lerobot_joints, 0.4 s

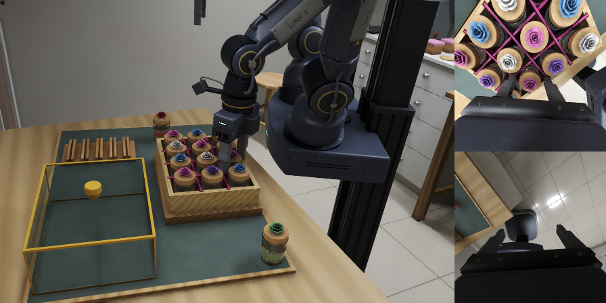R joints -12 13 10 91 -21 85 26, 414 -164 1124, 0 0 -100, 0 -100 0, 110. L joints 9 -2 -27 123 -22 48 -50, 270 404 948, 1 0 -100, -46 -89 0, 60. Torso joints 510. Base. Camera 266 1158 1384, 2 -87 -48, -100 -6 7
{"right_j1.pos": -11.9, "right_j2.pos": 12.8, "right_j3.pos": 10.5, "right_j4.pos": 90.9, "right_j5.pos": -20.9, "right_j6.pos": 84.8, "right_j7.pos": 25.8, "right_grip.pos": 100, "left_j1.pos": 8.8, "left_j2.pos": -1.6, "left_j3.pos": -27.1, "left_j4.pos": 123.1, "left_j5.pos": -22.3, "left_j6.pos": 48.2, "left_j7.pos": -49.9, "left_grip.pos": 55, "t1.pos": 509.6, "forward.pos": 0.0, "left.pos": 0.0, "turn_left.pos": 0.0}

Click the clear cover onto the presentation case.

{"right_j1.pos": -11.9, "right_j2.pos": 12.8, "right_j3.pos": 10.5, "right_j4.pos": 90.9, "right_j5.pos": -20.9, "right_j6.pos": 84.9, "right_j7.pos": 25.8, "right_grip.pos": 100, "left_j1.pos": 8.0, "left_j2.pos": -3.9, "left_j3.pos": -26.1, "left_j4.pos": 121.8, "left_j5.pos": -22.9, "left_j6.pos": 52.2, "left_j7.pos": -48.9, "left_grip.pos": 42, "t1.pos": 509.6, "forward.pos": 0.0, "left.pos": -0.1, "turn_left.pos": 0.0}
